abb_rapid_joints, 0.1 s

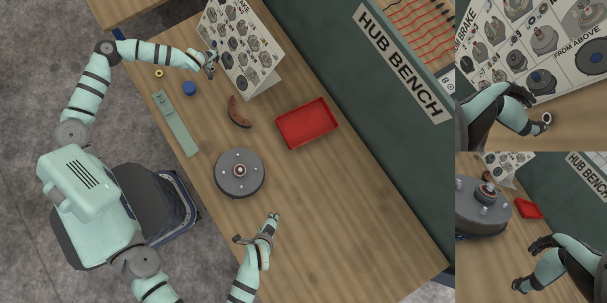R joints 61 102 -52 118 103 -53 34, 487 -341 152, 0 0 -100, 94 35 0, 57, tips 13 4 104, 20 73 105, 6 74 106. L joints 88 65 -86 82 79 -71 97, 654 333 67, 0 -1 -100, -88 -47 1, 37, tips 13 -14 105, 20 -64 105, 5 -64 105. Torso joints 201. Base. Camera 402 -223 1235, 10 16 -98, 86 -51 0
T_ROB_R: MoveAbsJ [60.7,101.9,-51.6,118.5,102.8,-53.3,34.3], vmax, fine, tool0;
T_ROB_R: g_MoveTo 56.5;
T_ROB_R: Set_thumb [13.1,4.4,104.4];
T_ROB_R: Set_index [19.6,73.3,105.2];
T_ROB_R: Set_middle [5.6,73.8,105.6];
T_ROB_L: MoveAbsJ [88.0,65.1,-86.3,81.8,79.2,-71.0,96.9], vmax, fine, tool0;
T_ROB_L: g_MoveTo 37.0;
T_ROB_L: Set_thumb [12.7,-14.4,104.9];
T_ROB_L: Set_index [20.2,-63.5,104.8];
T_ROB_L: Set_middle [5.2,-64.4,105.4];
Set_torso [201.3];
Set_base [0.0,0.0,0.0];

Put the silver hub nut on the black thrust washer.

T_ROB_R: Set_thumb [13.2,3.6,104.4];
T_ROB_R: Set_index [19.6,73.5,105.2];
T_ROB_R: Set_middle [5.7,74.4,105.5];
T_ROB_L: MoveAbsJ [87.1,64.4,-86.6,80.2,78.0,-70.6,98.0], vmax, fine, tool0;
T_ROB_L: g_MoveTo 36.8;
T_ROB_L: Set_thumb [12.8,-14.2,104.9];
T_ROB_L: Set_index [20.3,-63.6,105.3];
T_ROB_L: Set_middle [5.3,-64.3,105.4];
Set_base [-0.1,-0.1,0.0];
